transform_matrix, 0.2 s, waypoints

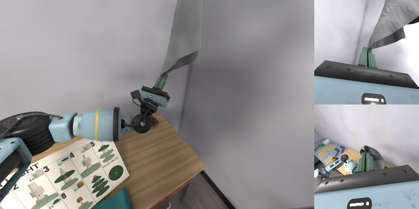R 477 -156 1624, 45 82 -36, 88 -48 0, 2. L 529 -78 1304, 62 -48 62, -62 -78 1, 2. Base. Head -6 34. Camera 112 -9 1452, 82 -8 -57, -10 -100 0
right matrix: 0.171 0.878 0.446 0.477 0.318 -0.478 0.819 -0.156 0.932 0.002 -0.361 1.624; gripper: 0.002
left matrix: -0.485 -0.620 0.617 0.529 0.391 -0.785 -0.481 -0.078 0.782 0.007 0.623 1.304; gripper: 0.002
base: 0.000 0.000 0.000
head: -0.099 0.601

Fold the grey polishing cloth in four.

right matrix: 0.163 0.891 0.425 0.483 0.331 -0.455 0.827 -0.160 0.930 0.006 -0.369 1.615; gripper: 0.000
left matrix: -0.435 -0.660 0.613 0.527 0.369 -0.751 -0.547 -0.074 0.821 -0.012 0.570 1.308; gripper: 0.000
